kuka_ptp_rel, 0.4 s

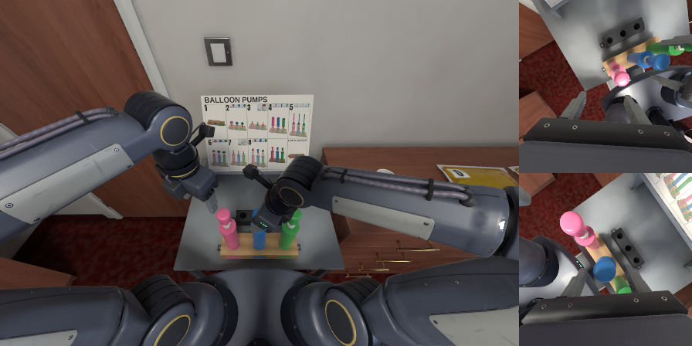R joints -13 2 36 126 -14 49 -5, 270 -7 281, 17 29 -94, 87 -50 0, 70. L joints -32 -7 5 110 -16 88 9, 272 141 363, 0 0 -100, -50 -87 0, 70. Torso joints 515. Base. Camera 47 0 743, 63 0 -78, 0 -100 0

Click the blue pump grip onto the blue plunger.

R: PTP_REL {A1 1.04, A2 -3.43, A3 -1.07, A4 -6.18, A5 3.96, A6 8.24, A7 -5.72}
